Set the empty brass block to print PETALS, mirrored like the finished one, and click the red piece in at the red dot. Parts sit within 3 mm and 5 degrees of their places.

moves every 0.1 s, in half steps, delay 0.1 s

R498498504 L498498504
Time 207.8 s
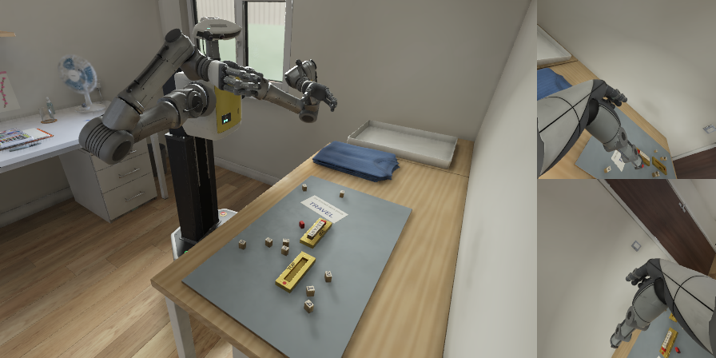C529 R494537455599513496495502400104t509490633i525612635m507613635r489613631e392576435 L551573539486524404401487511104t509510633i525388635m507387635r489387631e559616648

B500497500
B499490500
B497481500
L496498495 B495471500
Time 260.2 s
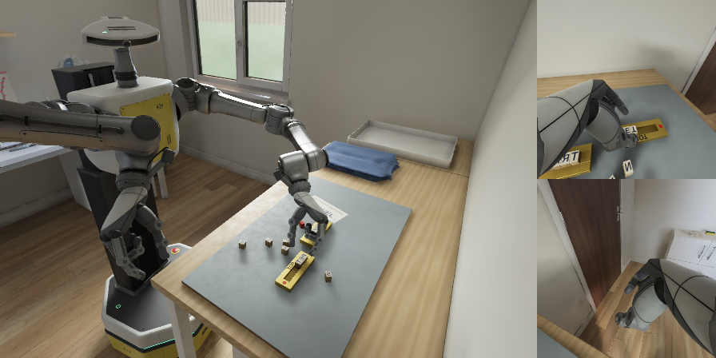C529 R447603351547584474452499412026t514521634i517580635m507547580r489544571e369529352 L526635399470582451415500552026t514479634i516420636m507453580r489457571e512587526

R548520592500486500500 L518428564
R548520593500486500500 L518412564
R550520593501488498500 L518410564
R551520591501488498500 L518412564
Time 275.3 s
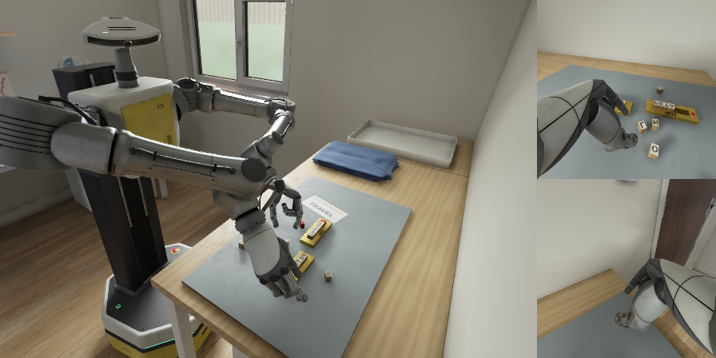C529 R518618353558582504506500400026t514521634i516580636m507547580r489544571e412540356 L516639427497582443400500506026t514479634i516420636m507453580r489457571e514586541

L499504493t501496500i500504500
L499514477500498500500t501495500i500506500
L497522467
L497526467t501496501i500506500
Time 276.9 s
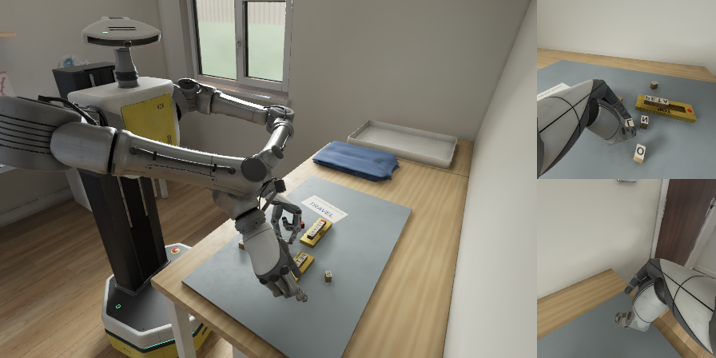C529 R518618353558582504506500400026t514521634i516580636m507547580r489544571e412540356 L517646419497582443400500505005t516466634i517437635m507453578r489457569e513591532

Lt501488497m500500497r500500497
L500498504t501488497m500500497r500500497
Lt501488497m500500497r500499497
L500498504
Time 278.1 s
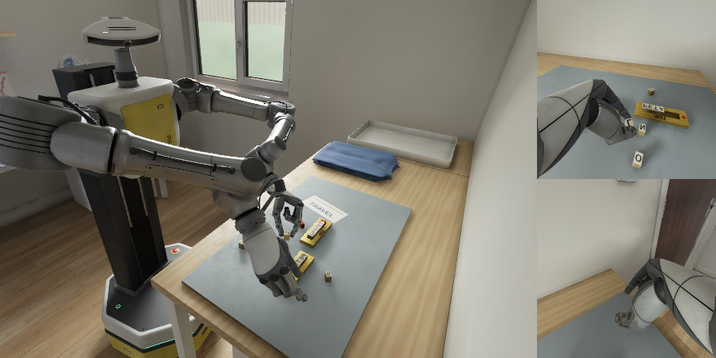C529 R518618353558582504506500400026t514521634i516580636m507547580r489544571e412540356 L517638417494582444400499509005t516466635i517436635m507452568r489454561e513587533

L513466441501532512500
L514480435502536513500
L516492436502536513500
L516506436505536512500
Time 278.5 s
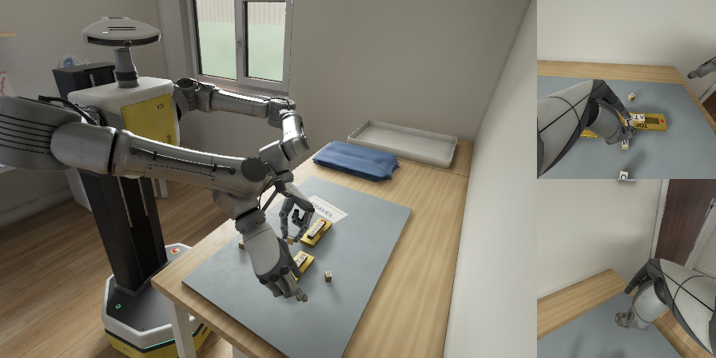C529 R518618353558582504506500400026t514521634i516580636m507547580r489544571e412540356 L519633405474582449406490531005t516465635i517436635m507452568r489454561e513582527

L515514438504534509500
L511520449502528508500
L507522465502520505500
L501514485499510502500
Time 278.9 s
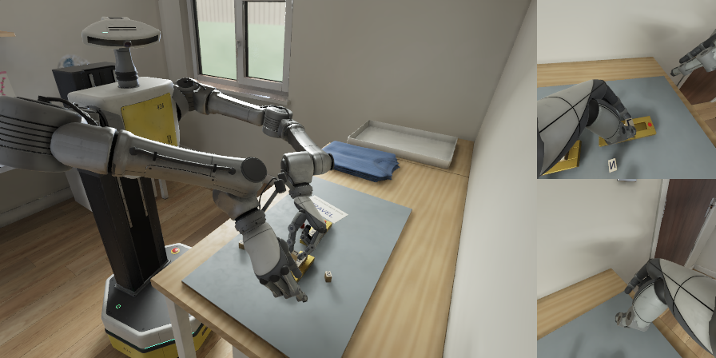C529 R518618353558582504506500400026t514521634i516580636m507547580r489544571e412540356 L522636393458582461416481551005t516465635i517436635m507452568r489454561e509586514

hold
L498500504
hold
L497500501
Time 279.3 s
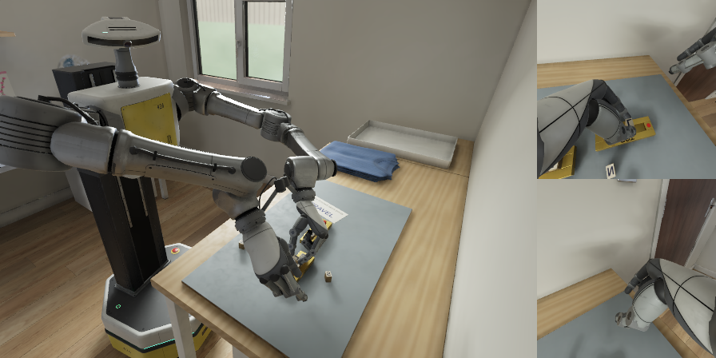C529 R518618353558582504506500400026t514521634i516580636m507547580r489544571e412540357 L522637392456581461418481554005t516465635i517436635m507452568r489454561e508589511

L493502492
L488504484
L490510490
L496516500500500500500
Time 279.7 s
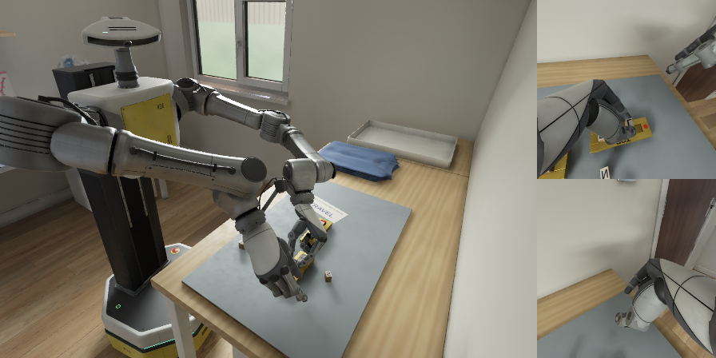C529 R518618353558582504506500400026t514521634i516580636m507547580r489544571e412540356 L521638389456581461418481554005t516465635i517436635m507452568r489454561e507589509

L499520506
L501516507
L500512504
L499506502
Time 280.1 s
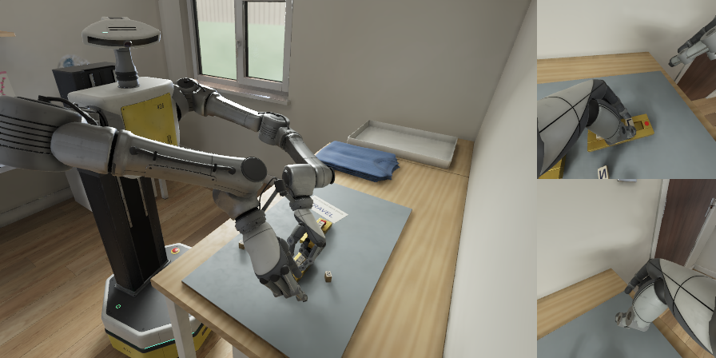C529 R518618353558582504506500400026t514521634i516580636m507547580r489544571e412540357 L521643389456581461418481554005t516465635i517436635m507452568r489454561e506591509

L500502500
L502500501
L498500504495500493500
L494500506490500485500
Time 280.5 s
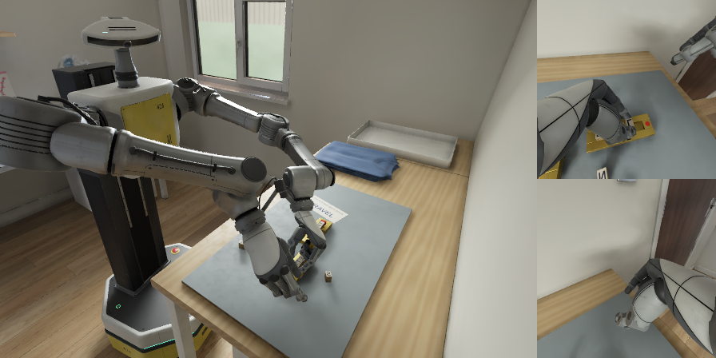C529 R518618353558582504506500400026t514521634i516580636m507547580r489544571e412540356 L521644389456581461418481554005t516466635i517437635m507452568r489454561e506592508

L494502508487500482500
L492502507487500482500
L493500505490500488500
hold
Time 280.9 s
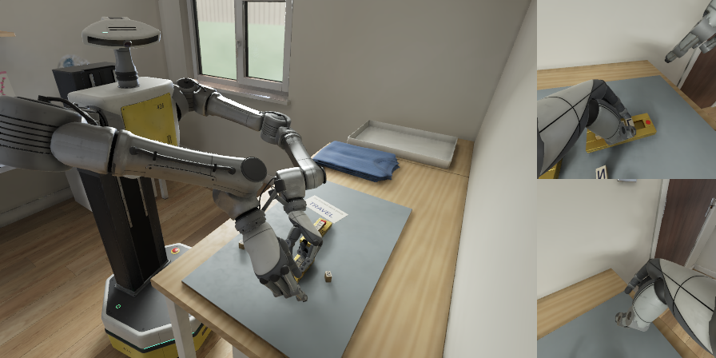C529 R518618353558582504506500400026t514521634i516580636m507547580r489544571e412540356 L520645390467582454416497555005t516466635i517436635m507452568r489454561e508592513

hold
hold
L502498505503500504500t501494498i501506498
L502498508503502504500t500501500i500501500
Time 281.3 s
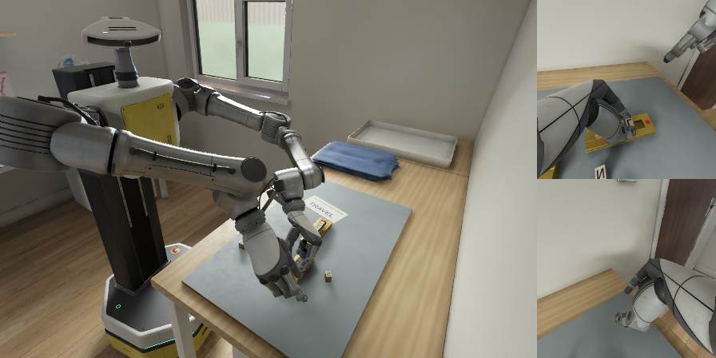C529 R518618353558582504506500400026t514521634i516580636m507547580r489544571e412540356 L520645390467582453416498555005t516466635i517436635m507452568r489454561e508592514

L501500507i500499500
L500500504502500501500
Lt500501500i500499500
Li500499500
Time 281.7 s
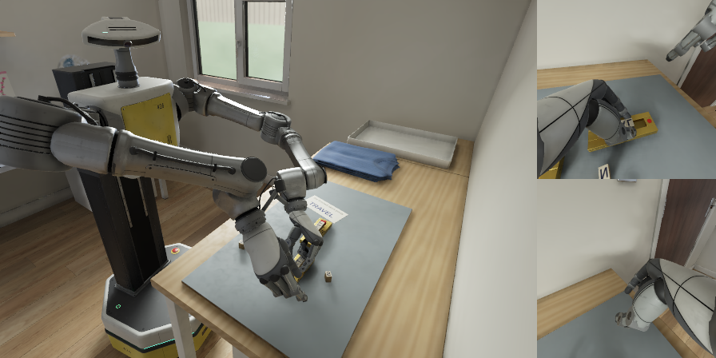C529 R518618353558582504506500400026t514521634i516580636m507547580r489544571e412540356 L521645390466583455417495555008t516467635i517435636m507452568r489454561e508592514

Lt499505500i499495500m500500501r500500501
Lt499506499i499490499m500501505r500502505
Lt500504499i499489499m500501504r500501506
Lt500502500i499491500m499501508r500501506
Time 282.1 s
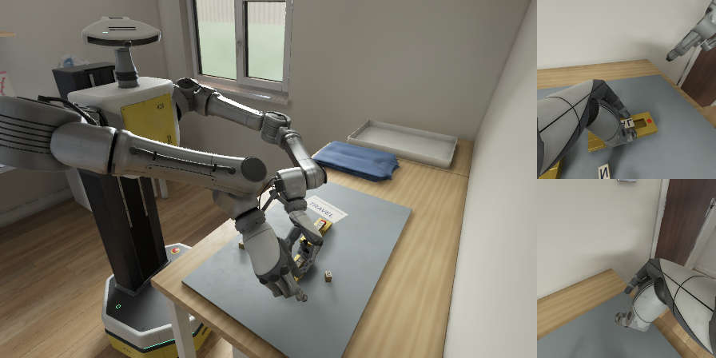C529 R518618353558582504506500400026t514521634i516580636m507547580r489544571e412540356 L521645390466583455417495555015t515472634i517429635m507452571r489455563e508592514

L498494504i500497500r500501506
L498476504t499504500i500498500m500500506
L499456506t499506500i500497501
L505450521m500500503r500500501
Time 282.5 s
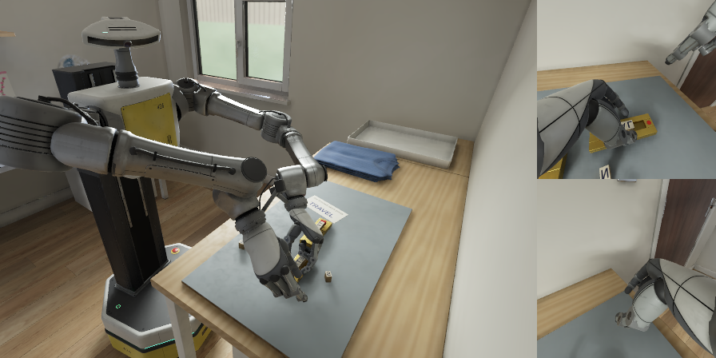C529 R518618353558582504506500400026t514521634i516580636m507547580r489544571e412540356 L521642390466583455417496555021t514475634i516422635m507453578r489457570e508591514

R499498506 L512452541i500498500r500500501
R504508518e520504509 L520458565
R512518533e534510513 L526468587
R522530552e550516522 L530484596
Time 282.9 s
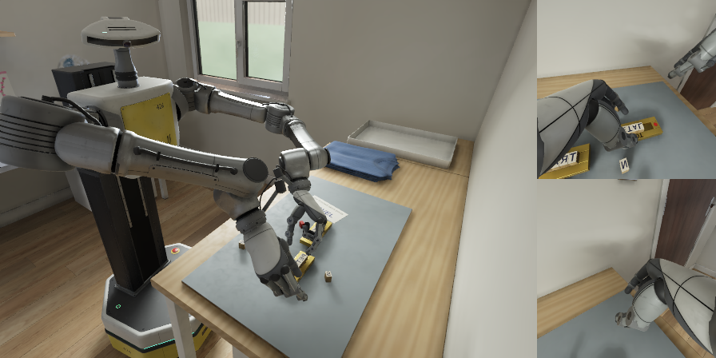C529 R519620355558582504506500400026t514521634i516580636m507547580r489544571e413540357 L524633401466583455417496555026t514479634i516420635m507453580r489457571e512586522

R529542570 L530494596
R532546576 L529494595
R532546576 L529486595
R532544576 L529476595
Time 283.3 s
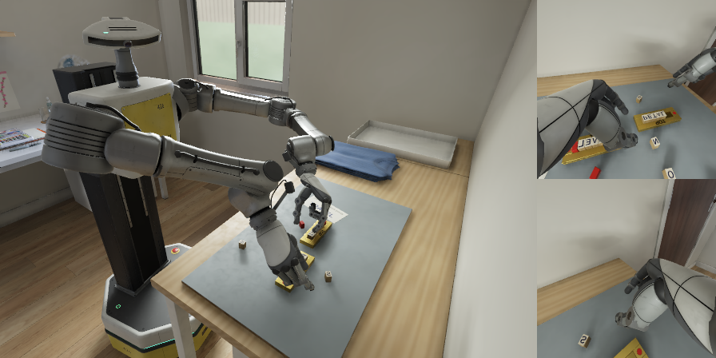C529 R525628368558582504506500400026t514521634i516580636m507547580r489544571e425544363 L530631418466583455417496555026t514479634i516419635m507453580r489457571e515585542

R530540575 L528468592
R523534560 L523470576
R516526542 L516476551
R507514522 L505488525
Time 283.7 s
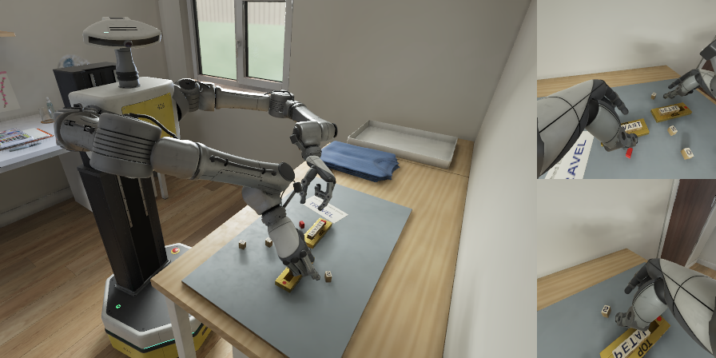C529 R532637384558582503506500400026t514521634i516580636m507547580r489544571e437551370 L537625438466582455417496555026t514479634i516419635m507453580r489457571e514582559

L499496506
hold
hold
hold
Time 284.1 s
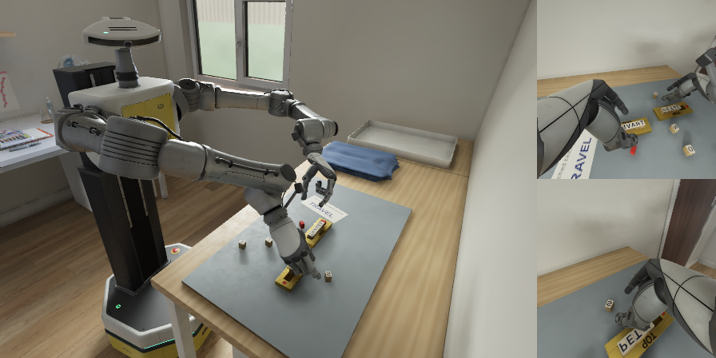C529 R532639385558582503506500400026t514521634i516580636m507547580r489544571e439553372 L537624440466582455417495555026t514479634i516419635m507453580r489457571e514582562

hold
hold
L496498498
hold
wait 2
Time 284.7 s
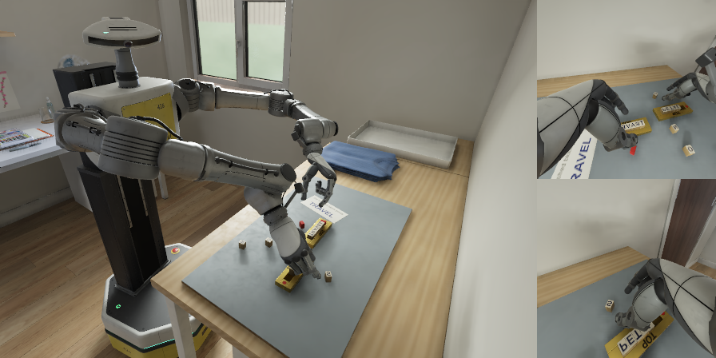C529 R532639385558582503506500400026t514521634i516580636m507547580r489544571e439552372 L537624440466582455417495555026t514479634i516419635m507453580r489457571e514582562

R515508501t501504500i500496500
R533520502t501505501i500494500
R538526500i500494500
R534524500t501504500i500494500
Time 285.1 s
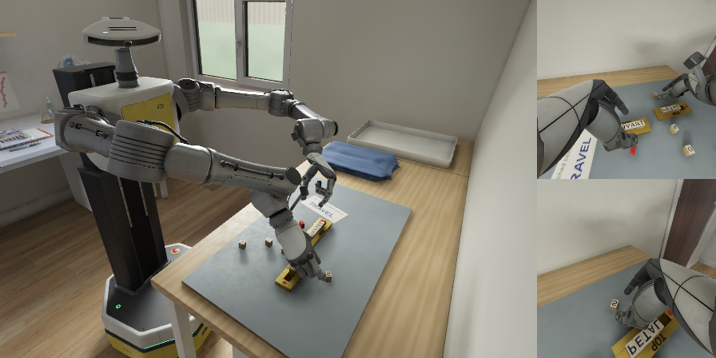C529 R537642386557582504506500400021t514525634i516576636m507547580r489544571e442555374 L537624440466583455417495555026t514479634i516419635m507453580r489457571e514582562

R520520501t501505500i500494500
R507512499t501506500i500494500
R500504500i501494500
Rt501505500i501494500
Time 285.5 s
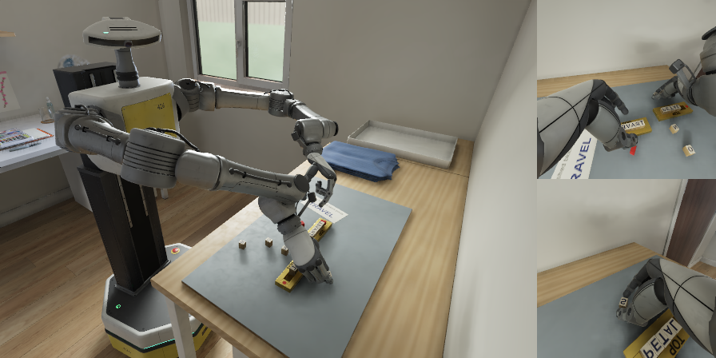C529 R541646385558582503506500400012t515530635i516569636m507547580r489544571e445560377 L537624440466582455417495555026t514479634i516419635m507453580r489457571e514582562

R497500501t501505500i501494500
Rt501505500i500494500
Rt500502499i500497499
Rt501506498i501493497m500500499r500500499
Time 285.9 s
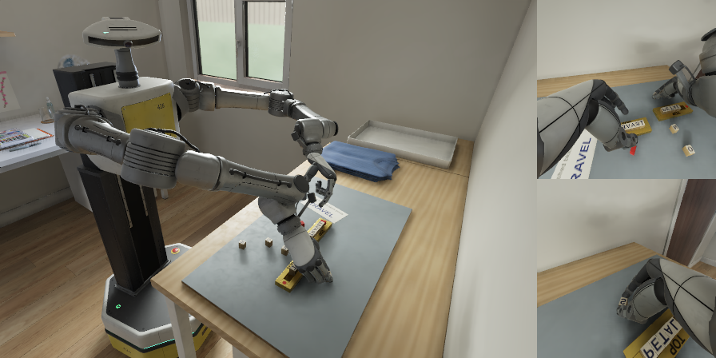C529 R541646386558582503506500400006t516534635i517565637m507547580r489544571e445560377 L537624440466582455417495555026t514479634i516419635m507453580r489457571e514582562

Rt501510497i502489496m500500496r500500497
Rt501513496i502488496
Rt501512496r500500497
Rt501512496m500500497r500500497
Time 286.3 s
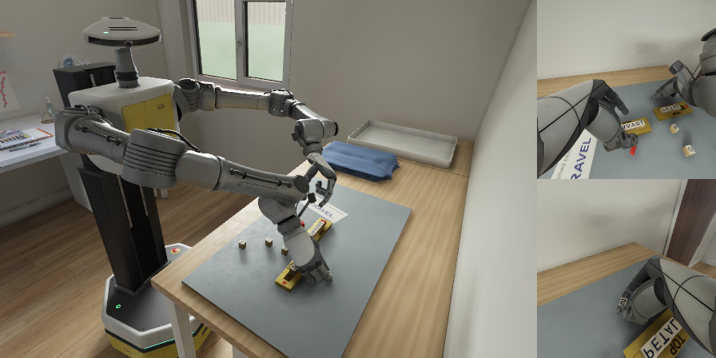C529 R541646386558582503506500400005t516534634i517563635m507547577r489544569e445560377 L537624440466582455417495555026t514479634i516419635m507453580r489457571e514582562

Rt501512497m500500497r500500497
R496496498t501512497m500500497r500500497
Rt501512497m500500497r500501497
Rt501512497m500500497r500501497
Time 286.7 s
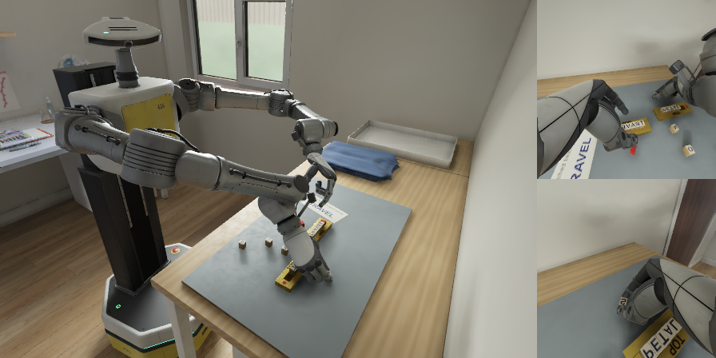C529 R541646385558582503506500400005t516534634i517564635m507547574r489544565e445560377 L537624440466582455417495555026t514479634i516419635m507453580r489457571e514582562

Rt501512497m500500497r500501497
Rt501512497m500500497r500501497
R497486501t501512496m500500497
R496466500t501512496m500501497r500501499
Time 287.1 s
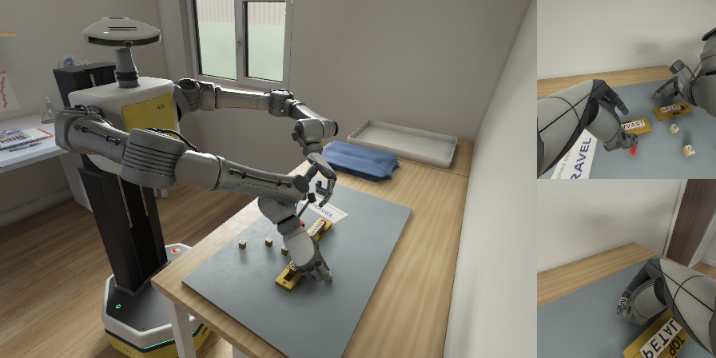C529 R541646385558582503506500400005t516534634i517564635m507548570r489545562e445560377 L537624440466582455417495555026t514479634i516419635m507453580r489457571e514582562

R491452500500496500500t501512496r500501499
R485448499498490499500t501511497e482462488
R478454495496482500500t501511497
R470462493496472500500t501511497
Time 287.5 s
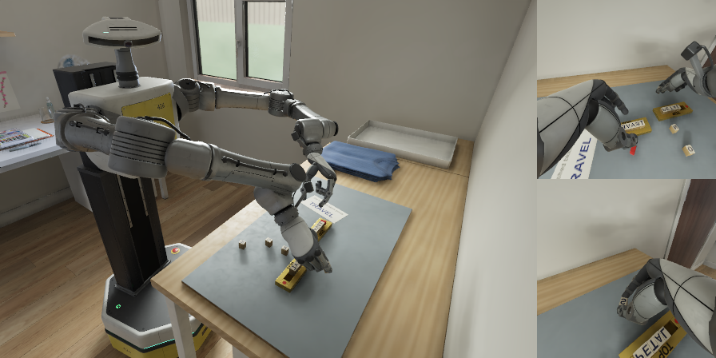C529 R539636385558581506511499401005t516534634i517564635m507549568r489546560e442553375 L537624440466582455417495555026t514479634i516419635m507453580r489457571e514582562

R464476492496468500500t501512497
R460490490495466497500t501512497
R461498493495466497500t501512497
R461498493495468497500t501512497
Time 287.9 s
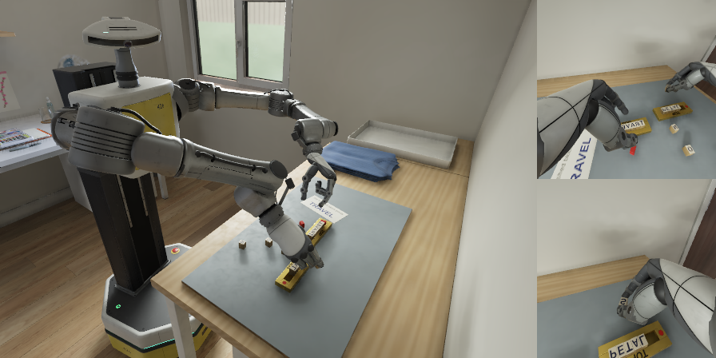C529 R532632384556581516534494406005t516534634i517564635m507549568r489546560e432547367 L537624440466582455417495555026t514479634i516419635m507453580r489457571e514582562

R461498493495468497500t501512497
R461498493495466497500t501512497
R463498494495466497500t501512497
R463498494496466495500t501512496
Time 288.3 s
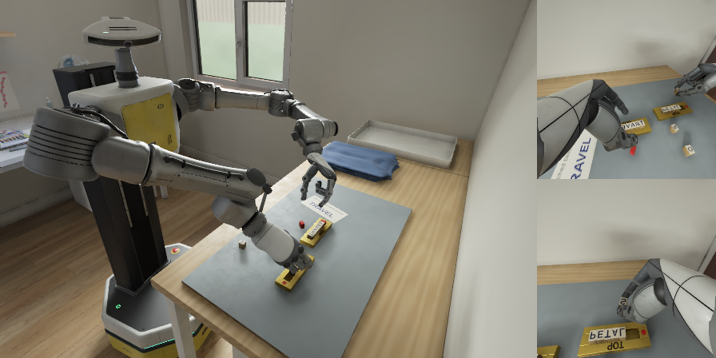C529 R524632382552581526556490418005t516534634i517564636m507549568r489546560e420546359 L537624440466582455417495555026t514479634i516419635m507453580r489457571e514582562

R463502494496466495500t501512496
R461510493497466496500t501512496
R465516493497470496500t501511497
R473522495497478496500t500511497e472534480
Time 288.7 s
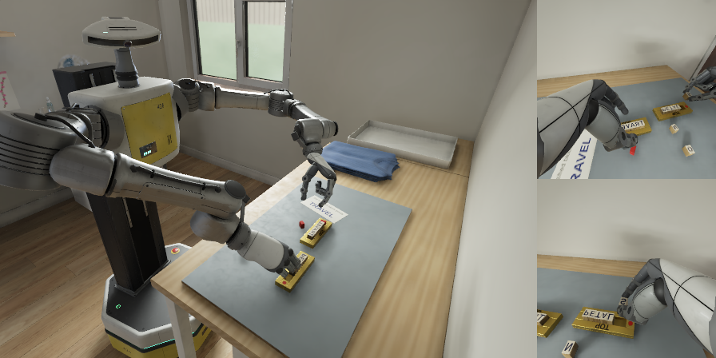C529 R516634381547581536575485435005t516535634i517564636m507549568r489546560e409546353 L537624440466582455417495555026t514479634i516419635m507453580r489457571e514582562

R485518499499488497500t500511497e481532485
Rt501512497e497520494 L499498502
R499498502500498500500t501512497
Rt501512497
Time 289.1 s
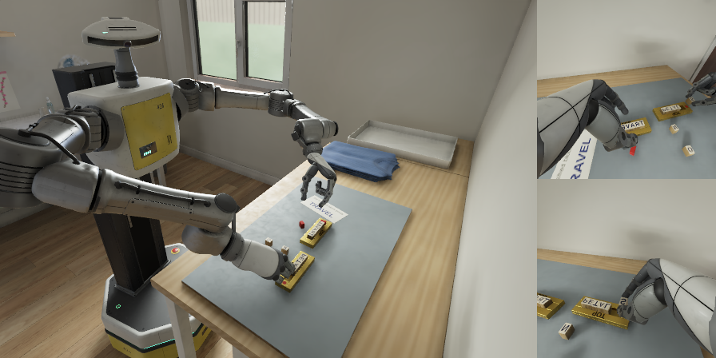C529 R513637381545580539579484441005t516534634i517564636m507549568r489546560e404551350 L537624440466583455417495555026t514479634i516419635m507453580r489457571e514582562

Rt501512497
R503504511t501511497
R515518526501502498500t501511497e521540500
R518524530t501512497e519550499
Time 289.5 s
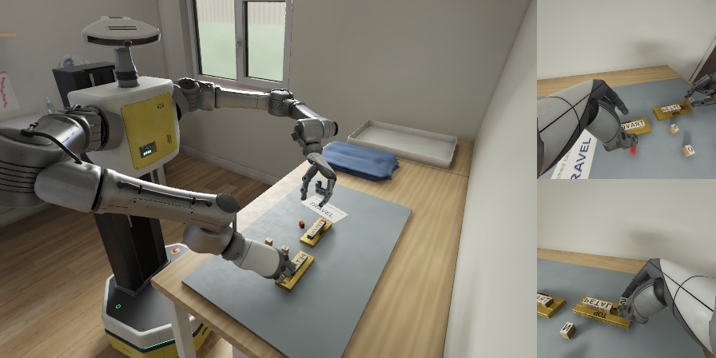C529 R514638382545581539579484441005t516534634i517564636m507549568r489546560e405551350 L537624440466583455417495555026t514479634i516419635m507453580r489457571e514582562

R509522516500502500500t501512497e514544499
R502514505t500512497e504528497
R499508502t500512496e499520497
R496506503t500512496e503518499
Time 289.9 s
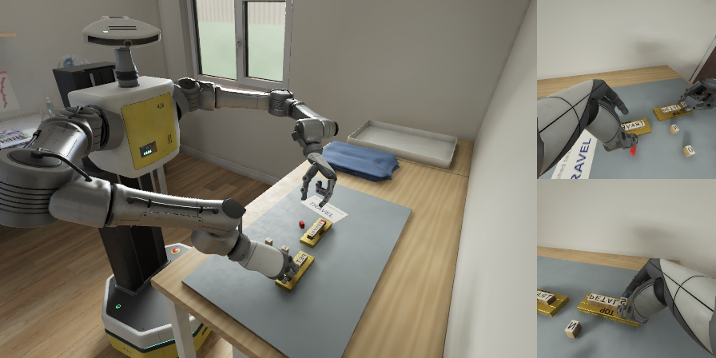C529 R516643385545581538579484441005t516534634i517564636m507549568r489546560e407559350 L537624440466583455417495555026t514479634i516419635m507453580r489457571e514581562

R495500504t500512496
R496500503503500504500t500511497
R499502502510500512500t500511497
R503504499513500518500t500511497
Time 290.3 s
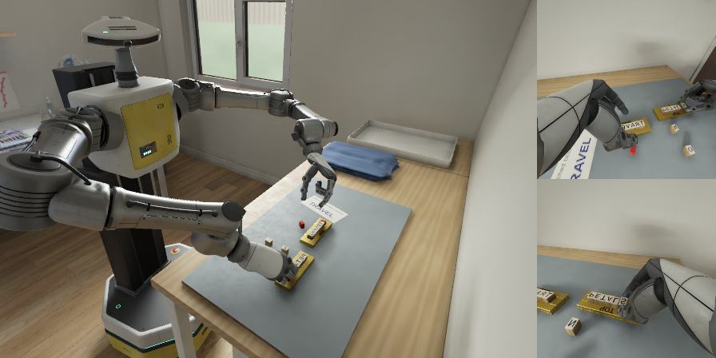C529 R516644385544581540579487440005t516535634i517564636m507549568r489546560e406561349 L537624440466583455417495555026t514479634i516419635m507453580r489457571e514582562

R505504498513500518500t500511497
R505500496510500515500t500511497
R502496496t500511497
Rt500511497
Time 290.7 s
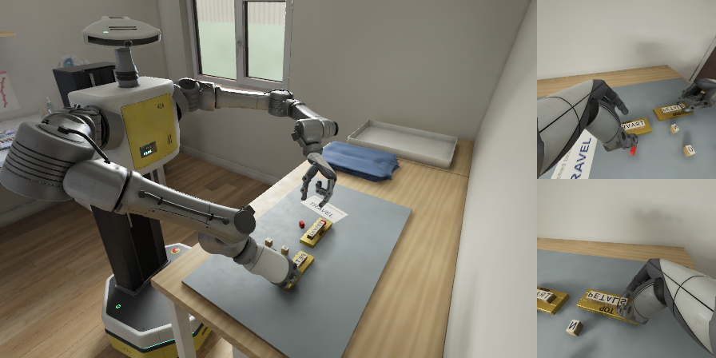C529 R517645385534581547580501440005t516534634i517564636m507549567r489546560e414551354 L537624440466582455417495555026t514479634i516419635m507453580r489457571e514582562

Rt500512497
Rt500512497
Rt500512497
Rt500512497
